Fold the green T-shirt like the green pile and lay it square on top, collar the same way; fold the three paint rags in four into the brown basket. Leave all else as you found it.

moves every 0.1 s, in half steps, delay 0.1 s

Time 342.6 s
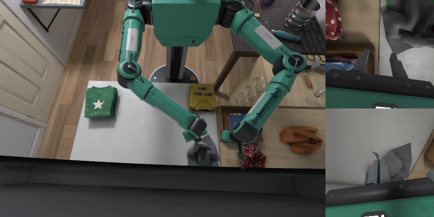C568 R542717294512599500593489535003e462644350 L585718288497600500402497519048e642648362

R495500502499498487500 L471518512500508500500e481506488
R497500501499498482500 L467522512500510500500
R497498501499498482500 L466524514498510499500
R497496501499498482500 L466528514498508499500
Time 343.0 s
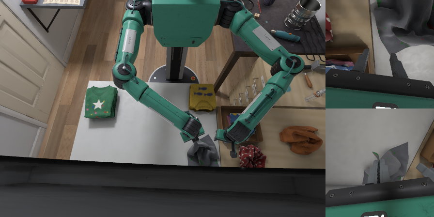C568 R542718294523597499591479537003e457646350 L579723290497600500403497525048e640649360

R497498503500498485500 L469528513500508500500
R498498504499498487500 L467530512501506498500
R497498503499498491500 L469530511500504496500
R497498503499498491500 L472530510500504496500
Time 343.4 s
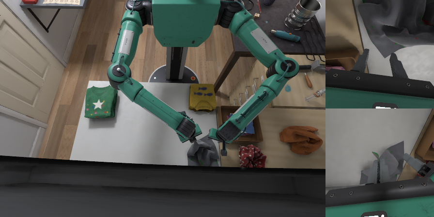C568 R541718294532595499588471538003e451649351 L572729293498600500405498530048e636652358

L480536507499504497500
R499498502500500496500 L485540505
L494532504e485512494
L499520502e489508495
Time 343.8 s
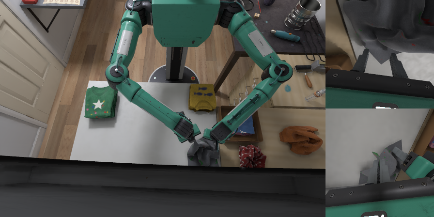C568 R541718294536593499586467539003e449650351 L568738293500600500405500532048e632656357

L499508502
hold
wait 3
L499498502
L499502502
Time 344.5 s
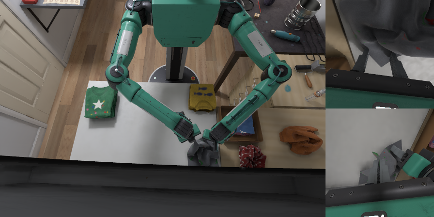C568 R541718294536593499586467539003e448651351 L568740294500600500405500532048e632657356

L499504502
L499504502
L497504501
L497504501
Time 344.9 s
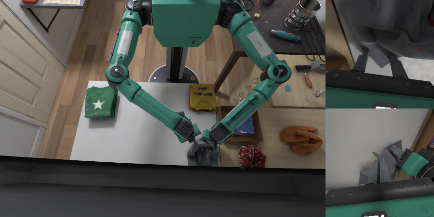C568 R541718294536593499586467539003e448651351 L568741293500600500405500532048e631658356

L499504502
hold
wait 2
L499506502500500500490
L499504502500500500490
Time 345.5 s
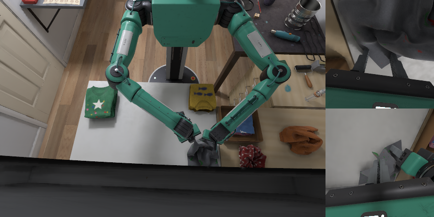C568 R541718294536593499586467539003e448651351 L568741293500600499405500532048e631658356

hold
L498504504500500500503
L500504504500500500494
L500504504500500500490
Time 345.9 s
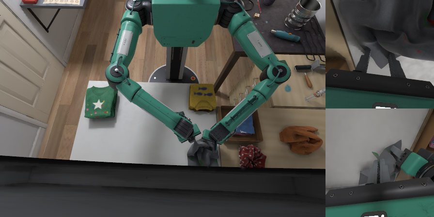C568 R541718294536593499586467539003e449651351 L568741293500600499405500532041e631658356

hold
L499504502502500501503
L499504502502500501494
L499504502500500500490
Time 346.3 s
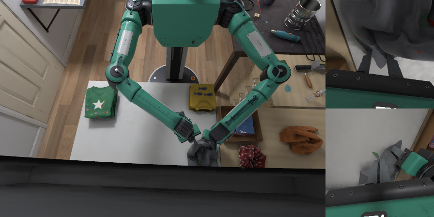C568 R541718294536593499586467539003e449651351 L568741293500600499405500532034e631658356

hold
L500504504500500500503
L500504504500500500494
L501504503500500500490
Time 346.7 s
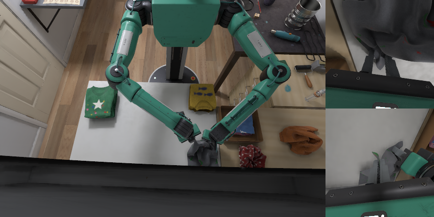C568 R541718294536593499586467539003e449651351 L568741293500600499405500532027e631658356

hold
L498504504500500500503
L498504504501500498494
hold
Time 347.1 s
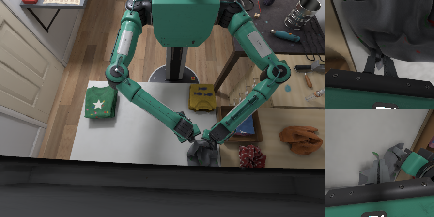C568 R541718294536593499586467539003e448651351 L568741293500600499405500532018e631658356

hold
L501504503
L501504503500500500496
hold
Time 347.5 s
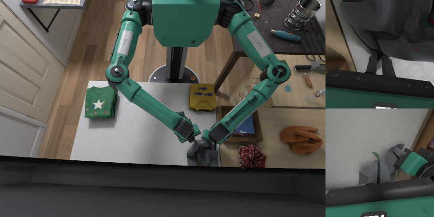C568 R541718294536593499586467539003e449651351 L568741293500600499405501533012e631658356

hold
hold
L501504503500500500495
hold
hold
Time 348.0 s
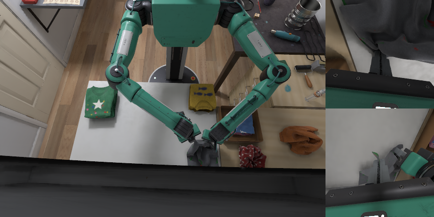C568 R541718294536593499586467539003e449651351 L568741293500600499405500533002e631658356

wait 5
R495494502499498502500 L504490502501502503500
R490490503 L506474500500504504500
R486484503498498504500 L506454500501506507500
R483478504498498504500 L508440501501508509500
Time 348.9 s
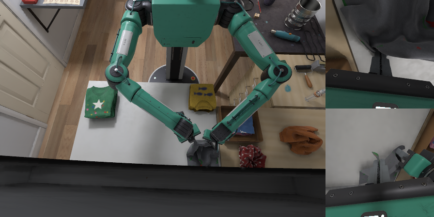C568 R540717294535594499586468540003e448650351 L569739293498600499406498534002e633657357

R483474504498496504500 L504434502503510510500
R483472504500496504500 L499434502502512512500e513476505
R484468502502496505500 L496434500502512512500
R486464503502496505500 L496434500502512512500
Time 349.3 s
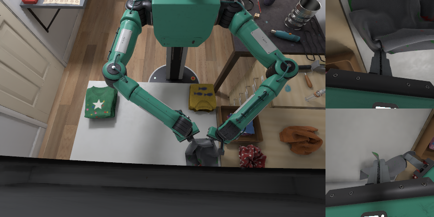C568 R537712294532595499586471542003e446647352 L570726293491600501409491541002e637653359

R488460504502498505500 L493434501503512514500
R488460504504498506500 L493434501503514514500
R486456503504496506500 L490434503501514513500
R484454502504496506500e508474501 L490434503502514512500e497478501
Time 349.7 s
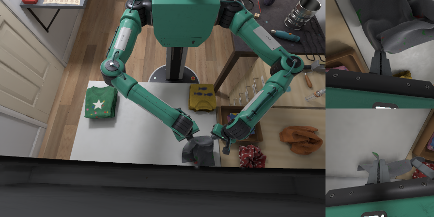C568 R534703294527596502587474543003e446641352 L568711293481598504415481550002e640648361

R479454504503496503500e502474501 L487436505503512508500
R475452509504496502500 L482436508505510504500
R469454511506498500500 L472440510504510502500
R466454514506498500500 L466444514504510502500
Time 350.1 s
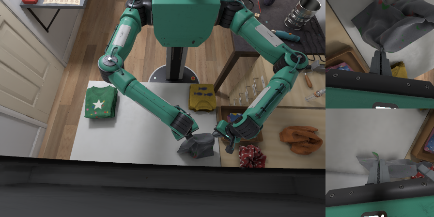C568 R531695295525597505586476545003e445636353 L566699293476597508420476555002e640644360

R463458517504496500500 L463448517504508500500
R461458521504496500500 L461450521504508500500
R460462523506496500500 L456456523502508501500
R457466526506496500500 L453460524504508502500e469478487
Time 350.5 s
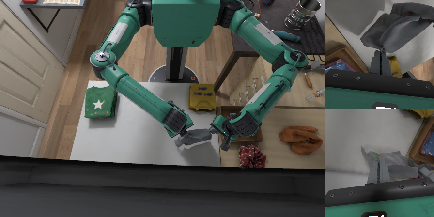C568 R523686298525596509585474545003e439632355 L559688296476596512424474560002e635640358

R453472530506498500500 L449468529504508500500e465482486
R448476533506498500500 L448476533504508500500e467488486
R447482534506498500500 L447482534504506500500
R448486537506498500500 L446486536504504500500
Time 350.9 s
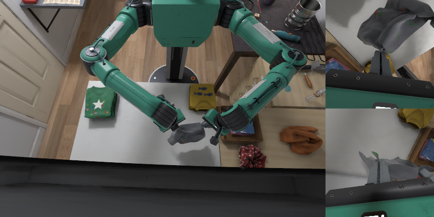C568 R513680304524596514584472546003e430630358 L548681302477596516428472563002e629636356

R447490539e455496520 L447488539504502500500
R447490539504498500500e453494524 L449490540504502500500
R450490542504498500500 L450490542504504500500
R453492546506498500500 L451492545504502500500
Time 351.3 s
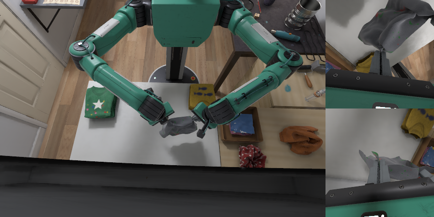C568 R502678311524596517584471546003e418628364 L537679310478596520429471564002e624634354

R455492546506498502500 L455492546504502500500
R458494550504498502500 L458494550504502500500e477498493
R463494554504498500500 L465494555504502500500e483496495
R468496558506498500500 L469496559504504500500e488496497
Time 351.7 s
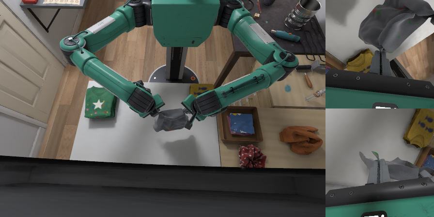C568 R492677321523595521584470546003e408628370 L527677319479595523430469564002e619634352

R475498561506498500500 L476498559506502502500e494502498
R481500561 L481500561506500502500e498502499
R485504563504500500500 L485504563504500500500
R487506564504500500500 L487506564
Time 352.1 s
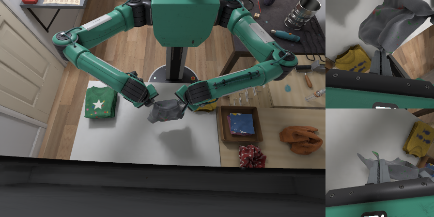C568 R486676333523594524583469546003e399629377 L521677331479594526431466564002e618633352

R489508565504498500500e472504525 L487506564504500500500
R489508563504498500500e475502524 L491508563
R495506550504500500500 L496506552504500502500
R498504536 L498504536
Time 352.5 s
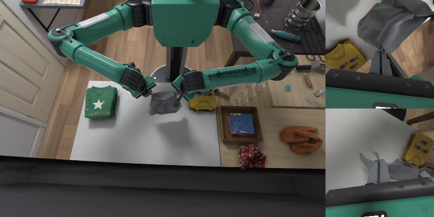C568 R483678346523594527583467545003e392630383 L518679345480594529430466563002e619633352

R501502518 L501502518
R501500507
hold
hold
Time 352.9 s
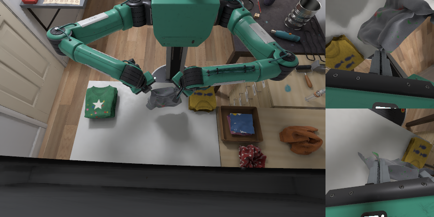C568 R482679351523593528583467545003e391631385 L517680349479593529430465563002e620634352

hold
hold
R504498502
R506498500 L504500502
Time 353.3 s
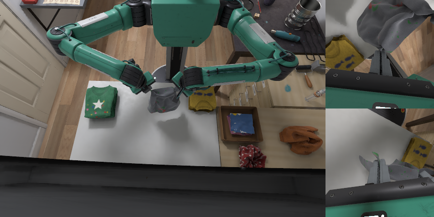C568 R482679351523593528583467545003e391631385 L517680349479593529430465563002e620634352

hold
hold
R501498503
hold
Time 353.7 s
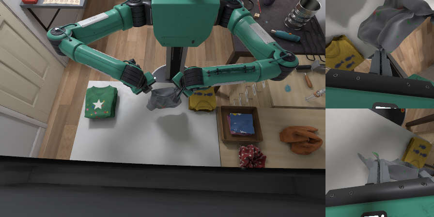C568 R483679351523593528583467545003e391631385 L518680349479593529431465563002e620634352

L501498503
hold
hold
hold
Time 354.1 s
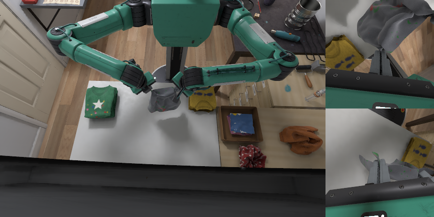C568 R483679351523593528583467545003e391631385 L518680349479593529430465563002e620634352

hold
hold
hold
hold
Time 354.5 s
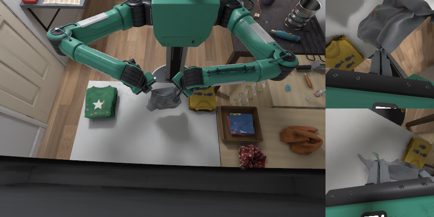C568 R483679351523593528583467545003e391631385 L518680349479593529431465563002e620634352

hold
hold
R499498502 L503498503
R497498503 L506498502
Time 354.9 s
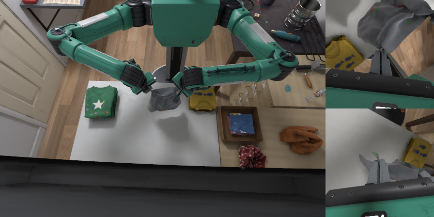C568 R483679351523593528583467545003e391631385 L518680349479593529431465563002e620634352

R497498503 L507496503
R497498503 L507496503500502500500
R495498502 L509498504
R493498501 L510498502
